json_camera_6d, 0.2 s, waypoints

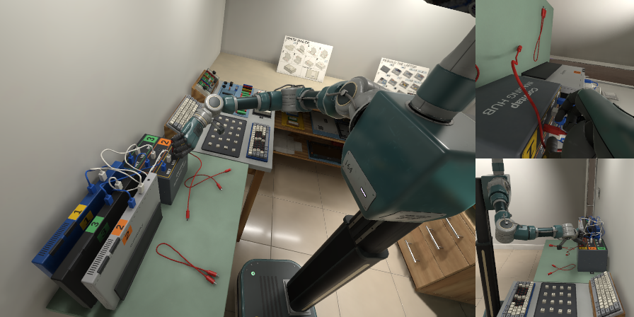R -236 -30 788, -88 43 18, 19 69 -70, 14, tips 17 26 106, 18 66 108, 7 44 74, -10 41 64, -22 39 59. Base. Camera 716, 16 -72 -68
{"arm": {"position": [-0.236, -0.030, 0.788], "rotation": [0.428, 0.584, 0.690, 0.193, 0.687, -0.701], "gripper": 0.014, "thumb": [0.017, 0.026, 0.106], "index": [0.018, 0.066, 0.108], "middle": [0.007, 0.044, 0.074], "ring": [-0.010, 0.041, 0.064], "little": [-0.022, 0.039, 0.059]}, "base": [0.000, 0.000, 0.000]}

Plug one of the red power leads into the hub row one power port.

{"arm": {"position": [-0.211, -0.042, 0.784], "rotation": [0.418, 0.591, 0.690, 0.195, 0.684, -0.703], "gripper": 0.013, "thumb": [0.018, 0.027, 0.106], "index": [0.017, 0.067, 0.108], "middle": [0.007, 0.044, 0.074], "ring": [-0.010, 0.041, 0.066], "little": [-0.021, 0.039, 0.059]}, "base": [0.000, 0.000, -0.001]}
